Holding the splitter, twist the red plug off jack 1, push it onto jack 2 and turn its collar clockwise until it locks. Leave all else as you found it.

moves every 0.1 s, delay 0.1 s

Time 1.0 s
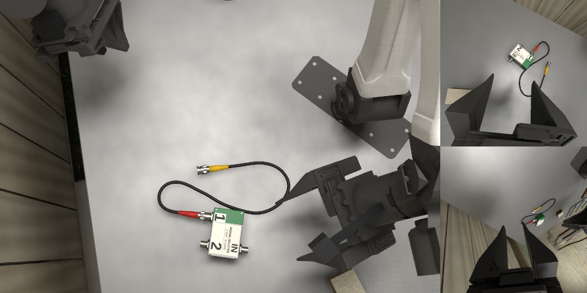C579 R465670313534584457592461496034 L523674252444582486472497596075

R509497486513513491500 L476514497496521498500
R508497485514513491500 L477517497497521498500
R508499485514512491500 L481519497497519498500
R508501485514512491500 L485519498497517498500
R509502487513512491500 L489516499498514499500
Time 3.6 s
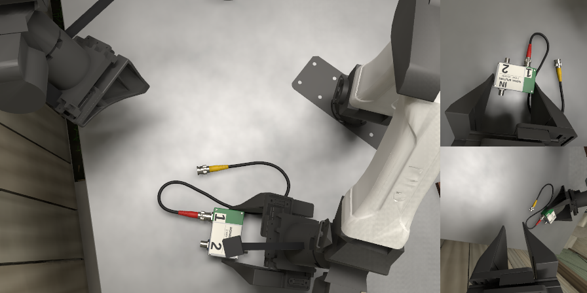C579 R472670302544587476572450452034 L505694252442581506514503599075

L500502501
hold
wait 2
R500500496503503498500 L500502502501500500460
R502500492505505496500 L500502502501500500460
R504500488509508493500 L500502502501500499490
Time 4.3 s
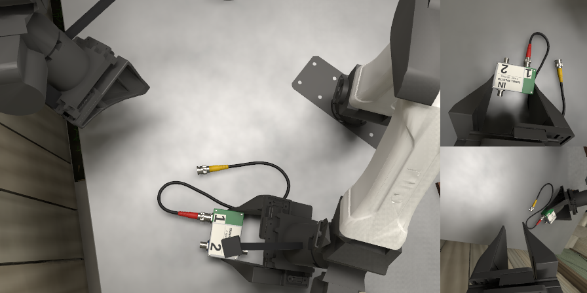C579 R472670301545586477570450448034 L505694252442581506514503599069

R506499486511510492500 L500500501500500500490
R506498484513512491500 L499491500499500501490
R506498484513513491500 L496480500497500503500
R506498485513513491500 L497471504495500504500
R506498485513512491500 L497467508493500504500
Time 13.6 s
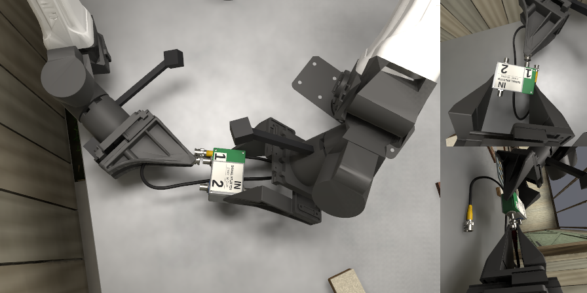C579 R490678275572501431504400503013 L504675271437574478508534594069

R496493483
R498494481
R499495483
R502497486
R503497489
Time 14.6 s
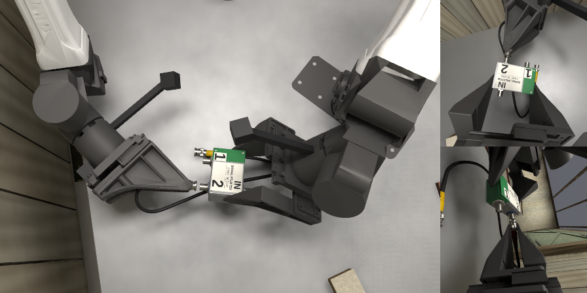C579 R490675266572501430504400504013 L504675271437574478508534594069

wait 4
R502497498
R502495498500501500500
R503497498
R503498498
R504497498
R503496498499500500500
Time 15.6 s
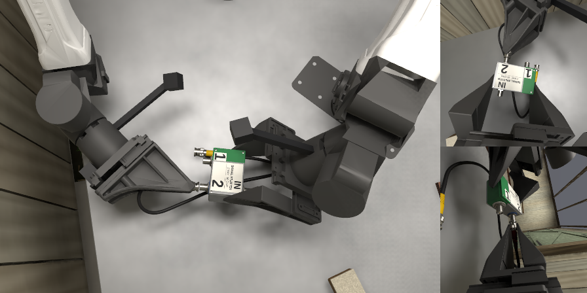C579 R492675266571501430504400503013 L504675271437574478508534594069

R504495500
R504494502
R504496503
R503500503499499500500
R502499501
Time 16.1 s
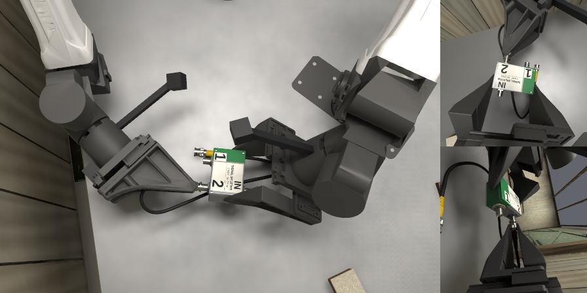C579 R492675266571502429505400502013 L504675271437574478508534594069

R502499499
R503498498
R503496498
R504494499
R504493501
R504496501 L497494500
R507499502 L496493500498502503500
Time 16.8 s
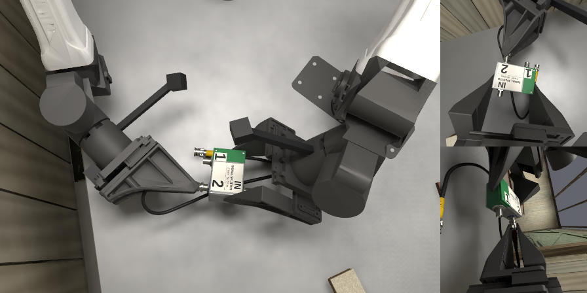C579 R493675266572502430505400502013 L504675271437574478508534594069

R509498502498499500500 L496493500
R510498502499498500500 L495492501498503504500
R510498502
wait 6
R510497503503497499500
R510496503509497498500 L494491501
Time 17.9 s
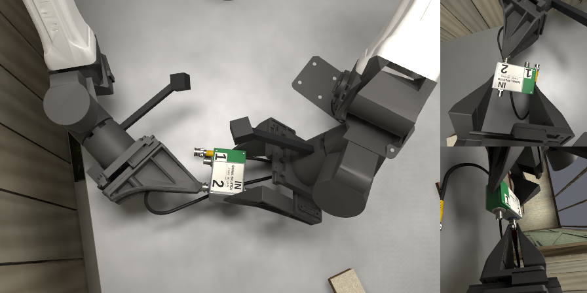C579 R494675266572502430505400502013 L505675271437574478508535593069

R509496504515497498500
R508495504518498497500 L494490502498503504500
R507495504519498497500
R506495503519498497500 L494491502
R506495502519498497500
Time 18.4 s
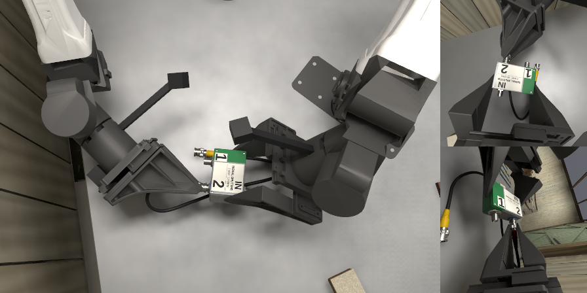C579 R494675266572518433501403475013 L505676271438575477508535593069

R505494502520498497500
R505494502520499497500 L494490502
R505494502520499496500
R505497501520499496500
R505499500520499497500
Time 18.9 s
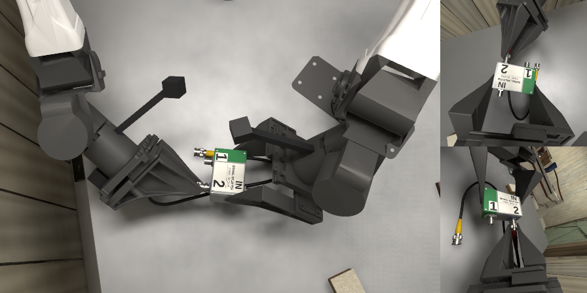C579 R494676266573536443497417444013 L505676271438575477508535593069

R505499500520499497500
R505498500520499496500
R505498500520500496500
R505498500520500496500
R505498500521500496500
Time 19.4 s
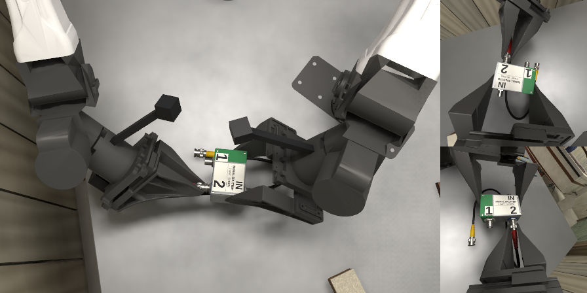C579 R494676267575550457494441420013 L505676271438575477508535593069

R505498501521500496500
R505498501521500496500
R505499501521500496500
R505500500521500496500
R505500500521500496500
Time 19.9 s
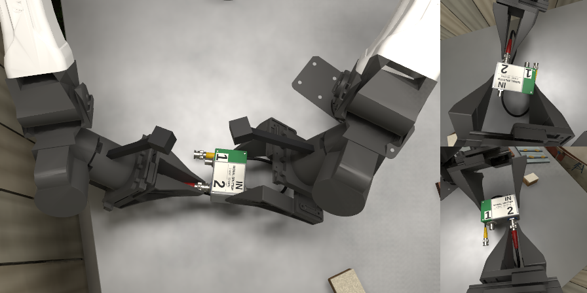C579 R494676267577559475492471405013 L505676271438575477508535593069

R504500500522500496500
R504501500522500496500
R505501500522500496500
R505502500521501496500
R505502500517501496500
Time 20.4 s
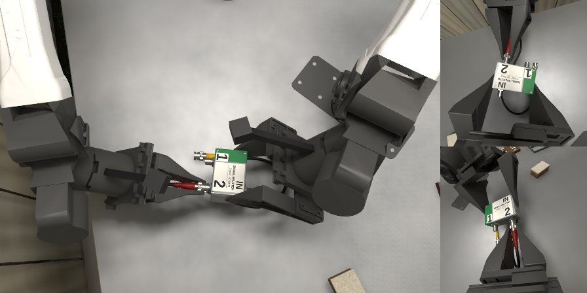C579 R494675267579561496492504400013 L505676271439576477508535593069

R504502500513501497500 L493490501
R500503499509502499500 L495491501499502504500
R496504498 L496493500499501503500
R493505498504503500500 L498494499
R491505496504503501500 L499494498498500502500
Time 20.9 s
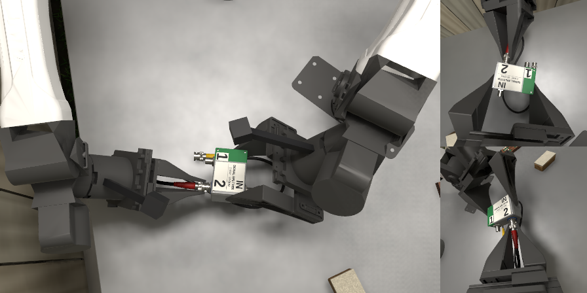C579 R494676267580559503492516402013 L505676271439576478508534594069

R491506496
L498495498
R491506497503504501500
hold
hold
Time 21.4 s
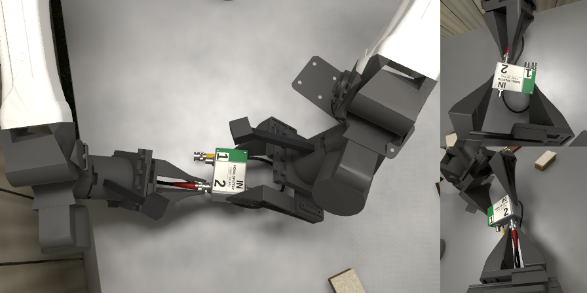C579 R494675267581559503491517402013 L505676271439576477508534594069

hold
R494504498502502501527 L496492499498501503500
R498502499500501501500 L495490500498502504500
L495490499498502504500
R496500498
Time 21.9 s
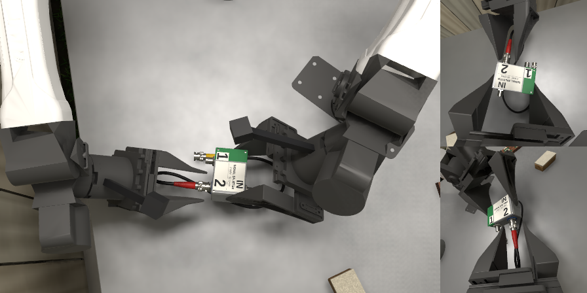C579 R494676268581559503492516402040 L505676271438575477507534594069

R491492498500501500500
R486485499499500500500 L496492497
R480478505494500500500 L496494492500503503500
R478476511488500501500 L496497485502505502500
R479478519485500502500 L495502478506507501500
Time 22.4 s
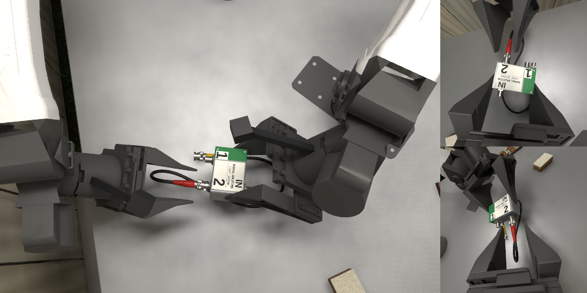C579 R489671268580559500491512401040 L505677270438576481510532594069

R482482521484500502500 L493507475509510500500
R485485523483500502500 L493511474511512500500
R486487523483500502500 L494514474513512499500
R487488520484500502500 L495515473513511499500
R489490517487500502500 L495515471512511499500
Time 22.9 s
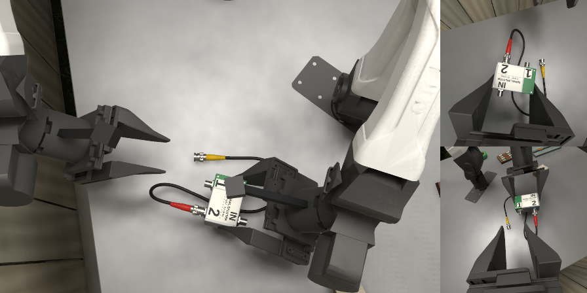C579 R481664278579559484491485401040 L504684259441581505527514595069

R491492513490500502500 L495514470509510500500
R493496510493500501500 L495511472506508501500
R496498506496500501500 L495507477503505502500
R498499503 L495504482501503502500
R498498501 L496500489
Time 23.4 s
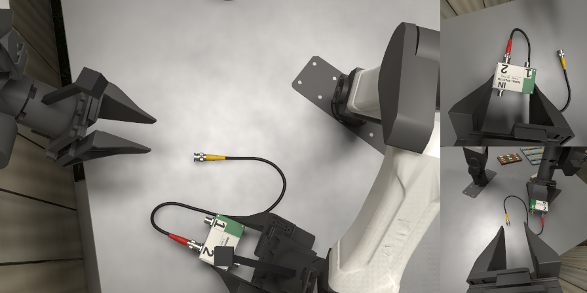C579 R478662283578558477492473404040 L503692247446581521539503592069

hold
L498496498501500503500
hold
hold
hold
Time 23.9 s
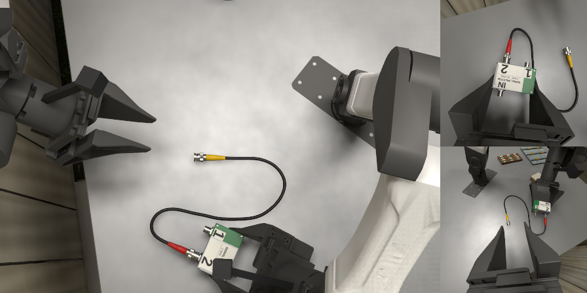C579 R478662283578558477492473404040 L503693245446581522540502592069

L497497500500500502500
L497499500
L498501500
L498502501501500502500
L499504502
L500505501501500501500
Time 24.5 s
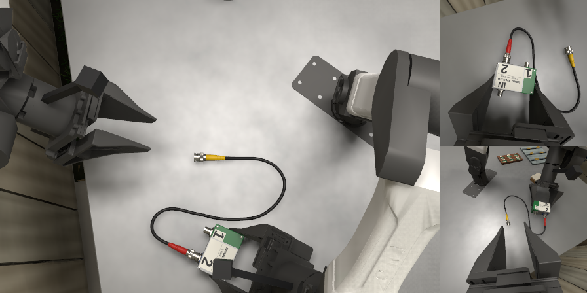C579 R478662283578558477492473404040 L503694245446581521540503592069

L499503502
hold
hold
L500500501500500501510
L500500500
hold
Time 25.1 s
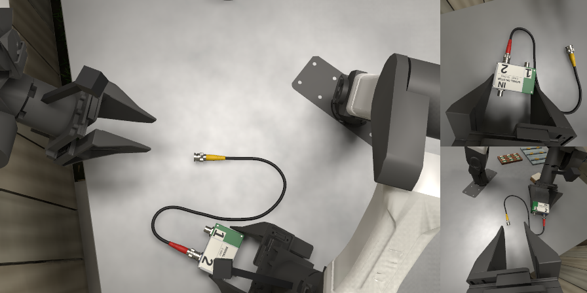C579 R478662283578558477492473404040 L503695245446581522540502592075

L500499500
L501494498
L502488497499500500500
L504481495
L508477494
L515475491
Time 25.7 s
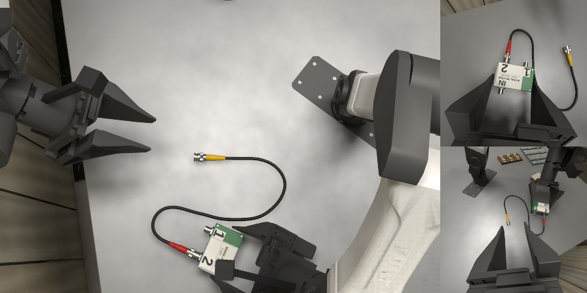C579 R478662283578558477492473404040 L504691245446581522540502592075

L523474489
L527475488500500500500
L528477488
L523480490
L518486492
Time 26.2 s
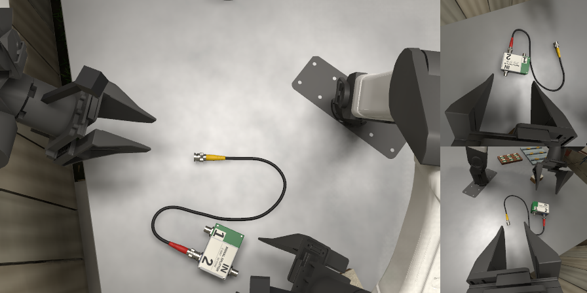C579 R478662283578558477492473404040 L515679240446581521540503592075

L511493496
hold
L502499499
hold
hold
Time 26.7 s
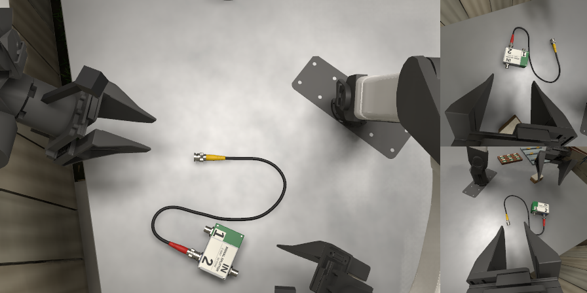C579 R478662283578558477492473404040 L519676238446581521540503592075

hold
hold
hold
hold
hold
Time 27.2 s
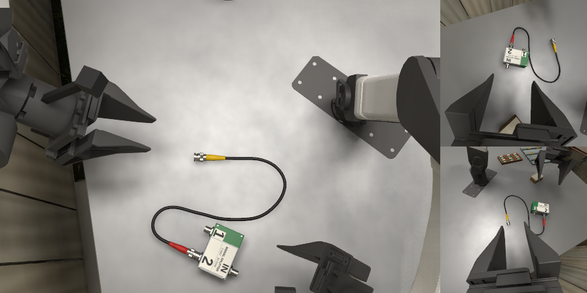C579 R478662283578558477492473404040 L519676238446581521540503592075

hold
hold
hold
hold
hold
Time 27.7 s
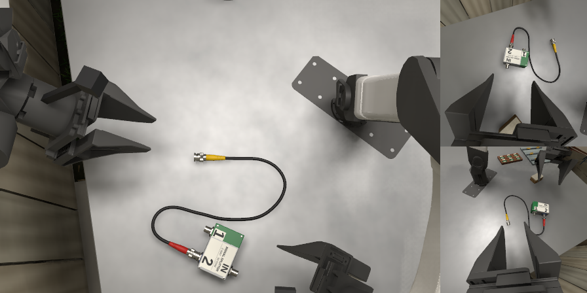C579 R478662283578558477492473404040 L519676238446581521540503592075

done
